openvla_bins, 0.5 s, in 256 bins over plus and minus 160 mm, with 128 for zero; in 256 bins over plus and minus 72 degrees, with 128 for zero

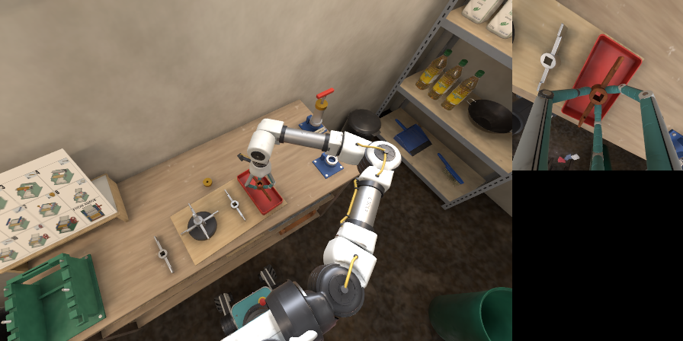R 16 61 1009, 0 47 88, 83 -49 26, 29, tips 0 -21 198, 20 12 199, -17 11 199. Camera 1001, 0 -47 -88

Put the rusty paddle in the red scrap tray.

127 140 148 128 128 128 21 128 128 128 127 127 127 128 128 128
